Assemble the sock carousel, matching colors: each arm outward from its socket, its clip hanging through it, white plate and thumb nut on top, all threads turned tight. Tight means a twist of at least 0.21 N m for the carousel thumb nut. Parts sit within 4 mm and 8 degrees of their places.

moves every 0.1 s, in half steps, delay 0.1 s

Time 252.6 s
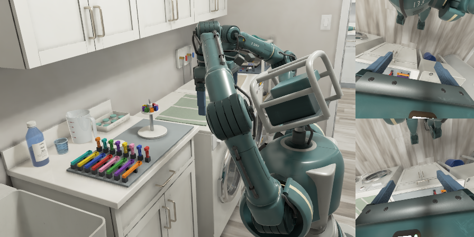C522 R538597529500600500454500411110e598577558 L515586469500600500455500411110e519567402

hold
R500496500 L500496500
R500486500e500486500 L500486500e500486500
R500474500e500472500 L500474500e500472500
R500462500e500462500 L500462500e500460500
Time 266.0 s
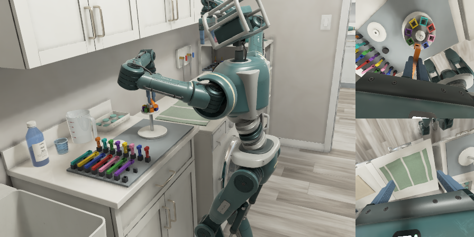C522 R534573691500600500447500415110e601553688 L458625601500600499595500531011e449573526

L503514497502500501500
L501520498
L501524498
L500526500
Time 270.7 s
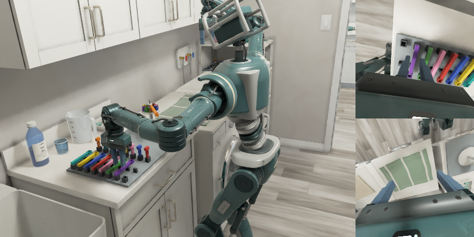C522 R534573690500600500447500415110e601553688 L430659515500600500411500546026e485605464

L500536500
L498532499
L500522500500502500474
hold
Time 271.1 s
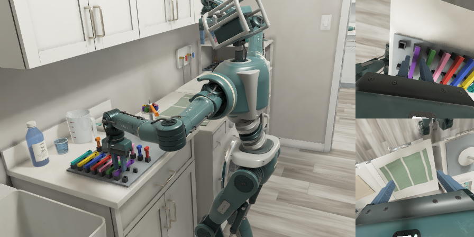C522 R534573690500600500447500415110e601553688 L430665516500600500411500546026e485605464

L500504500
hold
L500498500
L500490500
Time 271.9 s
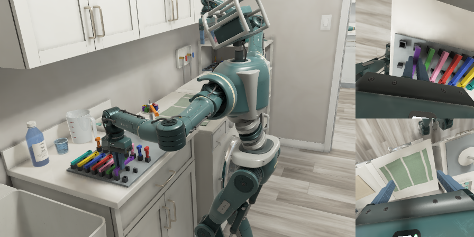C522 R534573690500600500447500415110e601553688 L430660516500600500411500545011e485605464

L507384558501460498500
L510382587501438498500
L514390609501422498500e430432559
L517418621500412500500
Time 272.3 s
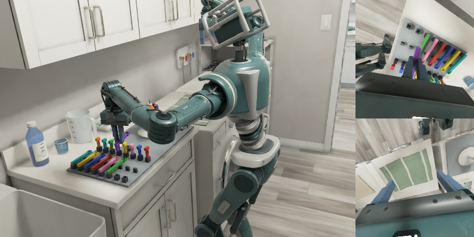C522 R534572690500600500447500415110e601553688 L431636528500600500402500518011e476598470

L516446623500408500500
L516476627501406498500
L516494627503406499500
L516502627503406499500e456448594
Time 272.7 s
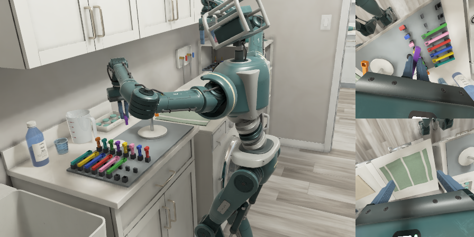C522 R534573690500600500447500415110e601553688 L434623554499600499411499455011e462583486

L516502627502406501500e464448602
L515502629502406501500e470454609
L514504626503406499500e478460615
L513502624503410499500
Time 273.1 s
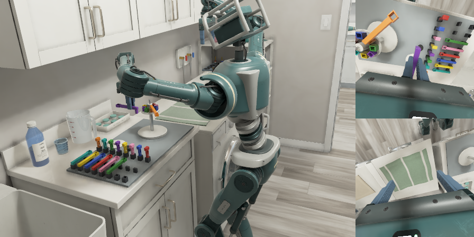C522 R534573690500600500447500415110e601553688 L437622581499600499459499409011e454572507

L512502617500416500500
L510502596500430500500
L507504569502448501500
L503506538502470501500
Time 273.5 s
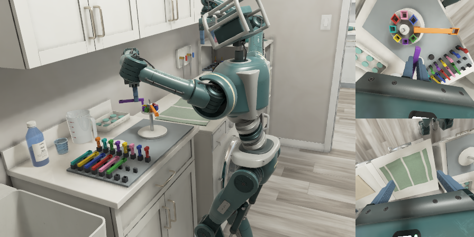C522 R534573691500600500447500415110e601553688 L440623604500600498516498401011e452566531

L499510517502486501500
L499512506
L500512500
L501508498
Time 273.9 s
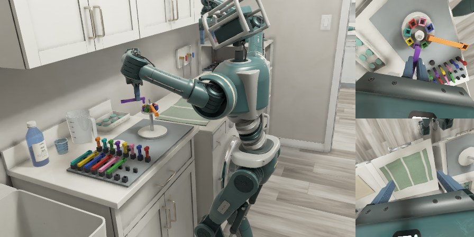C522 R534573690500600500447500415110e601553688 L440624610499600499531499405011e452567536

L498504499
hold
L500502500
hold
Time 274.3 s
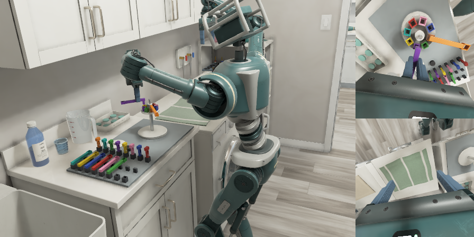C522 R534573690500600500447500415110e601553688 L440625610499600499531499405011e452567536

L500500500
hold
L498504499
L496510498501500498500e500498500
L496518500
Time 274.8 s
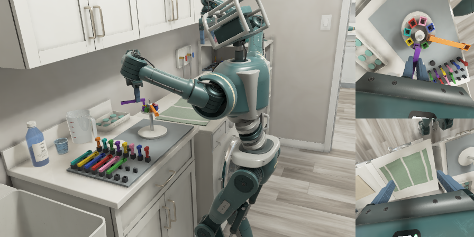C522 R534573691500600500447500415110e601553688 L440626610499600499530499405011e452567536

L497524501
L500530500
L498528499
L498520499
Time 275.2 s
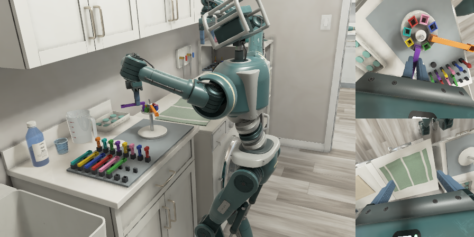C522 R534573691500600500447500415110e601553688 L440631610500600499530499405011e451569536

L500512500
L500506500
hold
hold
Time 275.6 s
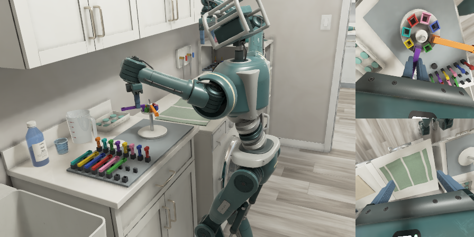C522 R534573690500600500447500415110e601553688 L440634610500600500531500405011e450570536

L500502500500500500515
hold
hold
hold
L500492500
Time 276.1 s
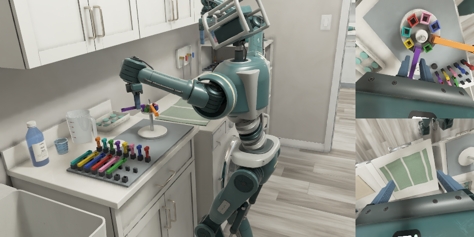C522 R534573690500600500447500415110e601553688 L440634610500600500531500405026e450570536

L500480500
L498470495500504500500
L497472488500510500500
L493480466500524500500
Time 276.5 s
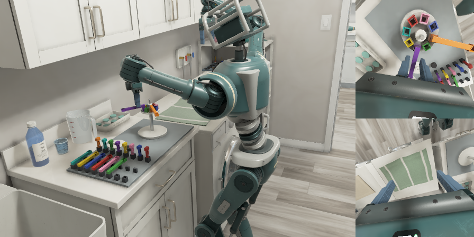C522 R534573691500600500447500415110e601553688 L440630609500600500529500404026e451569535

L487492440500544500500
L481498413500564500500e501510418
L477500394500580500500
L474500384499588502500
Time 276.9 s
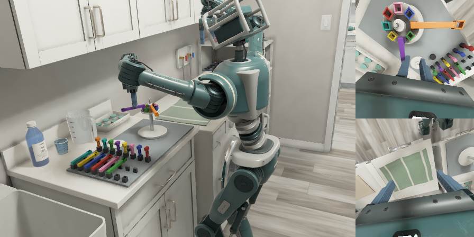C522 R534573691500600500447500415110e601553688 L437628598500600500500500400026e451570524

L474500379500592500500
L474500379500594500500
L473502377500594500500e535538400
L472510379499594502500
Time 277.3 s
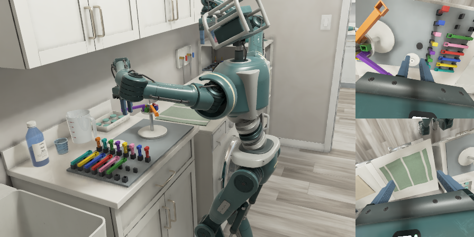C522 R534573690500600500447500415110e601553688 L432628573500600500439500421026e455578500

L474522379499594502500
L472544379497592501500
L472570379497592501500
L474590386500590500500
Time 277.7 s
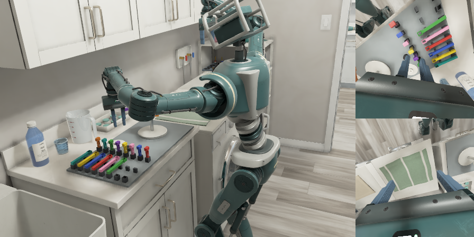C522 R534573690500600500447500415110e601553688 L427632547500600501403500476026e464589482

L477598394500584500500
L481588413497568501500
L486566442499546502500
L492542468499528502500
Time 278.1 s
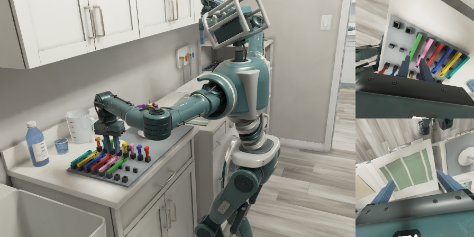C522 R534572690500600500447500415110e601553688 L422652524501600500406500534026e475599471

L496526485
L499514497
L500506500500500500500
hold
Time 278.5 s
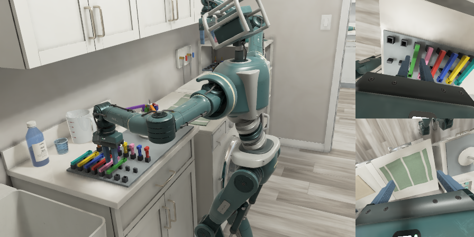C522 R534573690500600500447500415110e601553688 L421658520500600500411500545026e477600469

hold
L499506502
L498512504
L499526502
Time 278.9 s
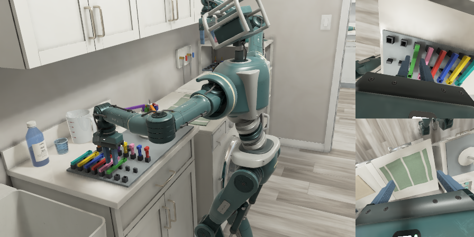C522 R534573690500600500447500415110e601553688 L421659520500600500411500545026e477600469

L500536500
L500534500
L499522502500500500474
L500510500
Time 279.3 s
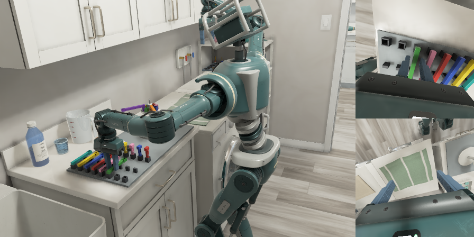C522 R534573690500600500447500415110e601553688 L421666520500600500411500545025e477600470

hold
hold
L500498500
L500488500
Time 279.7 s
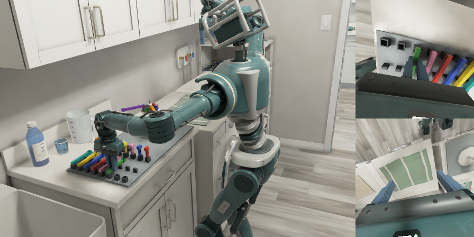C522 R534573690500600500447500415110e601553688 L421666520500600500411500545011e476601470

L500472500
L501438503500498500500
L503406508500492500500
L507386523500474500500
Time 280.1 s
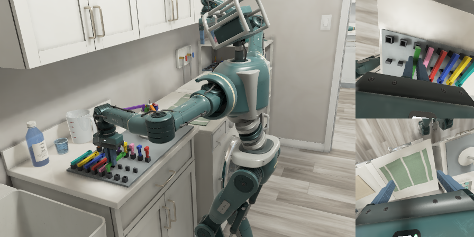C522 R534573690500600500447500415110e601553688 L421657520500600500410500544011e477600469

L513380541500456500500
L520382559500436500500e467464531
L525390572499420497500e462450538
L528416580501410498500e462448542
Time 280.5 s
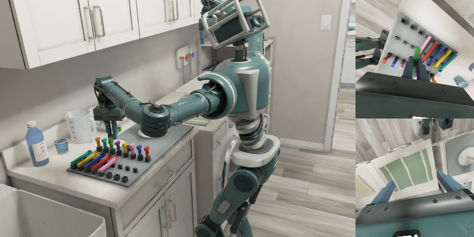C522 R534572690500600500447500415110e601552688 L424632530499600500400499509011e473596473

L527448582501406498500
L527476584501404498500
L528494585501404498500
L528502585503404499500
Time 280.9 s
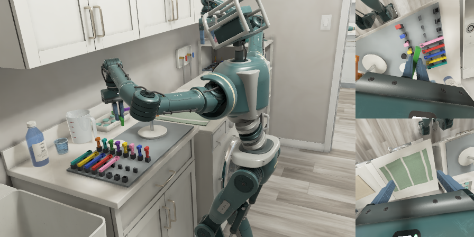C522 R534572690500600500447500415110e601553688 L430622548500600500417500444011e465586482

L528500585502404501500e474464550
L527500584502404501500e476460555
L527500582501404498500e478458560
L527500582503404499500
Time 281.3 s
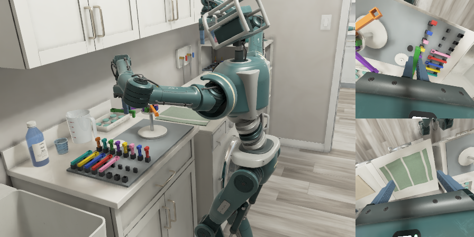C522 R534573690500600500447500415110e601553688 L436622566499600500472500404011e459579493

L527500584502406501500
L528500585500406500500
L528498585500404500500
L527500582500406500500e496462575
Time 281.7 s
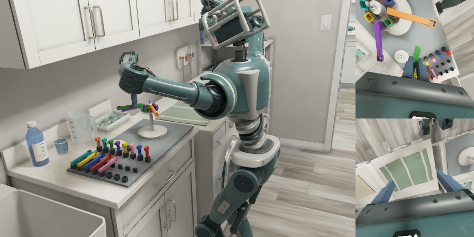C522 R534573690500600500447500415110e601553688 L441622584499600499539500408011e454571507

L526500575502412501500e501464572
L521500562502428501500e502474560
L516500548502444501500e502484545
L508504527500466500500e501492527
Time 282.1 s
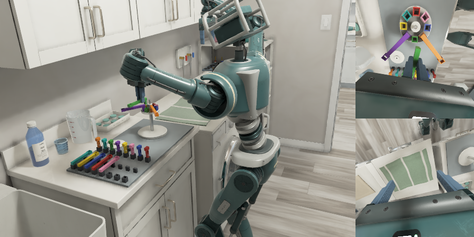C522 R534573691500600500447500415110e601552688 L446622599499600499583500444011e454564523

L503508512500484500500e501498513
L501510503
L500512500
L500508500
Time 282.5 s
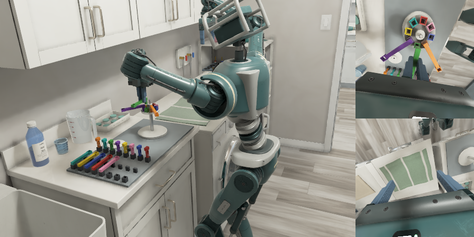C522 R534573690500600500447500415110e601553688 L447624601499600499589501454011e454563527

L500504500
hold
hold
L501504498501500498500
L501508498
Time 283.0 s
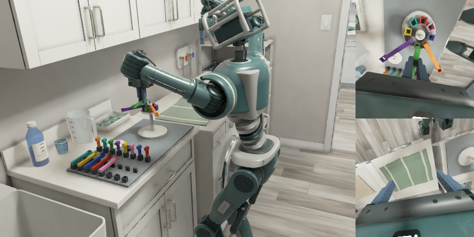C522 R534573690500600500447500415110e601553688 L447625601499600499589501454011e454564527

L501514498
L500520500
L500524500
L500526500
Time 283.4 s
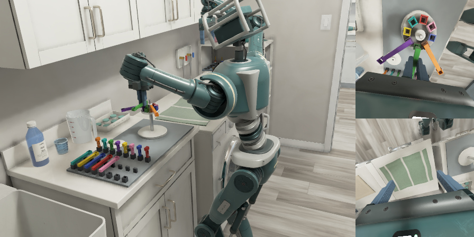C522 R534573690500600500447500415110e601553688 L447628601500600499589500454011e453565526

L500524500
L500522500
L500516500
L500510500
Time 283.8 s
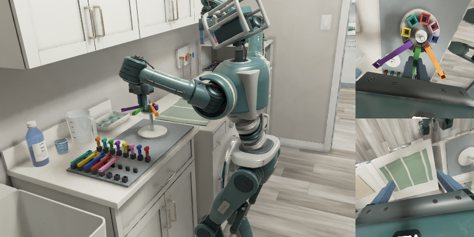C522 R534573690500600500447500415110e601553688 L447633601499600499589500454011e452567527

hold
hold
L500504500500500500515
hold
hold
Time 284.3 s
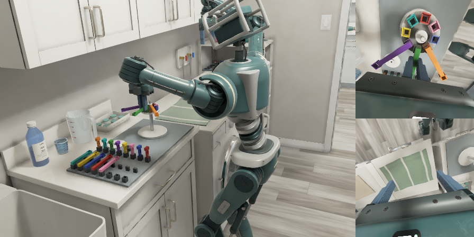C522 R534573690500600500447500415110e601553688 L447634601499600500589500454012e452568527

hold
L500490500
L500478500
L497470497500504500500
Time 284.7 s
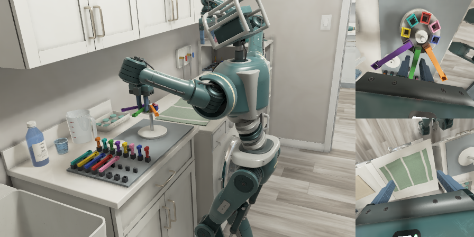C522 R534573690500600500447500415110e601553688 L447634601499600499589500454026e452568527

L496472489500512500500
L489480475500526500500e504496476
L481492459500548500500e502506461
L473498442500568500500e500520445
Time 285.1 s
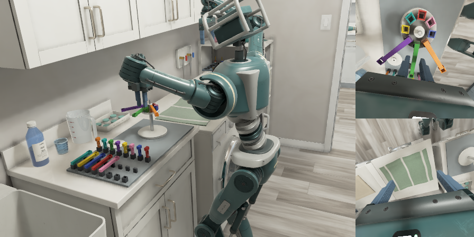C522 R534573691500600500447500415110e601553688 L446628599499600500584500446026e452566524

L467500431500582500500e501530433
L466502424500590500500e505532428
L465502421500594500500e509532430
L463500420500596500500e513532431
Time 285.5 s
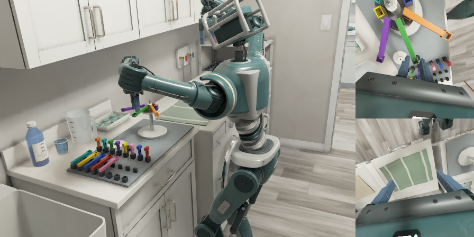C522 R534573690500600500447500415110e601553688 L440628585499600500542500409026e453572510

L462500422500596500500e516534435
L462500422499596502500e518534440
L465500421499596502500e522528444
L465500421499596502500
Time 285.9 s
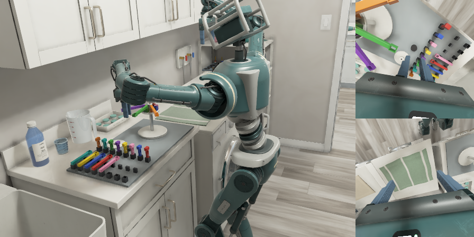C522 R534573690500600500447500415110e601553688 L432628568500600501475501403026e457579496

L463500420499596502500
L463506420497596501500
L462518422497596501500
L462540422500596500500
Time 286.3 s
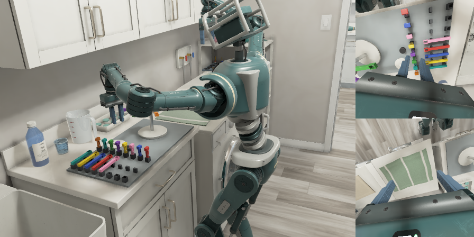C522 R534572690500600500447500415110e601553688 L425629551500600501419500442026e462585486

L462566422500596500500
L464588423499592502500
L467598431499586502500
L473590442499570502500
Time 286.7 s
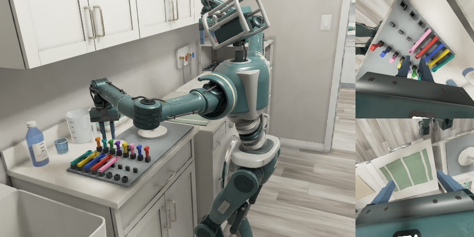C522 R534572690500600500447500415110e601553688 L417641534501600501400501506026e467593478

L481570459499550502500
L488548477499530502500
L495528491499514502500
L499514497
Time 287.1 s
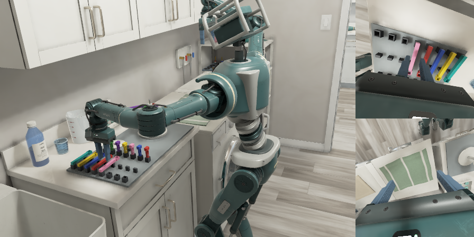C522 R534572690500600500447500415110e601553688 L413657525500600500410500544026e470597475

L500506500
L500502500500500500500
hold
hold
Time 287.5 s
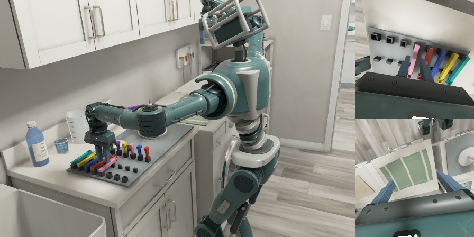C522 R534573690500600500447500415110e601553688 L413659524500600500411500545026e470598475

L502504501e502494501
L501510503e502494501
L499522502e497498501
L500534500
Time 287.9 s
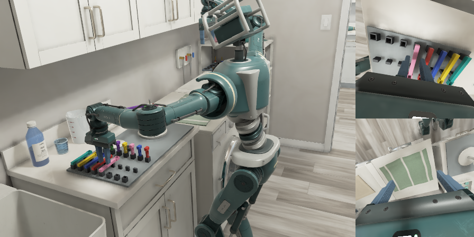C522 R534573690500600500447500415110e601552688 L413661524500600500411500545026e470597475

L500532500
L500520500500500500474
L500508500
hold
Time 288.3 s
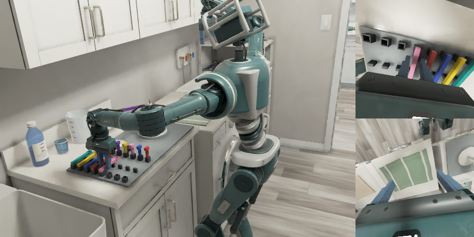C522 R534573690500600500447500415110e601552688 L413666524500600500411500545020e469597476

L500502500
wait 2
L500500500
L500490500
L500472500
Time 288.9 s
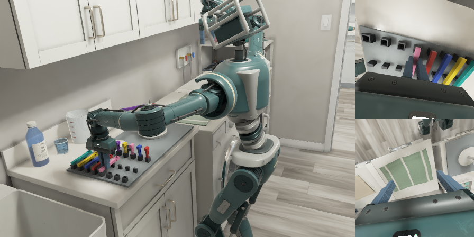C522 R534573691500600500447500415110e601552688 L413666524500600500411500545011e469597476

L503436503500502500500
L510404513500504500500
L524384535500510500500
L540378559500516500500
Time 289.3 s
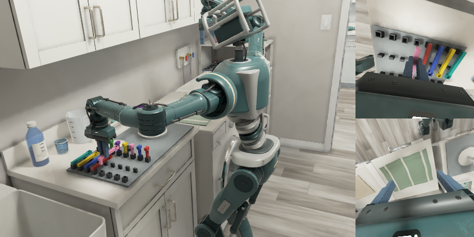C522 R534573690500600500447500415110e601552688 L414651526500600500412500547011e470596475

L557382584498522499500e476458529
L574392600498526499500e472446538
L585420609498528499500
L591454612501530498500
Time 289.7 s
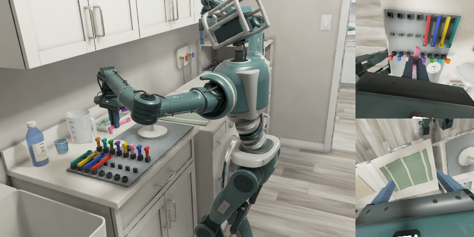C522 R534573691500600500447500415110e601552688 L427627545499600499421500561011e466589480

L590482614501530498500
L589496616501530498500e464454576
L586502617501530498500e464456587
L583502619501530498500e467456601
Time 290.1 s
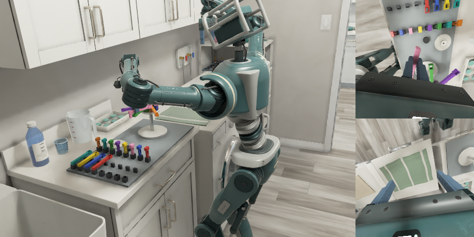C522 R534572690500600500447500415110e601553688 L445623569499600499436500577011e458579494

L577504623501530498500e471458616
L571502627501530498500e479464628
L562502632501528498500e487472634
L551502632503528499500e497482636
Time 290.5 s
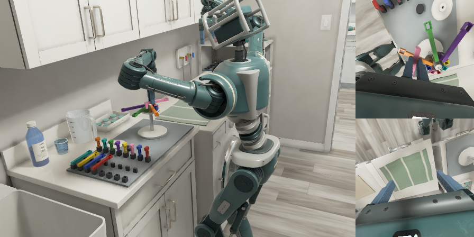C522 R534573690500600500447500415110e601553688 L461622595499600498454501589011e452570517

L535502614503524499500e505490613
L522504588503518499500e508498586
L511506555503510499500e505502553
L503510528
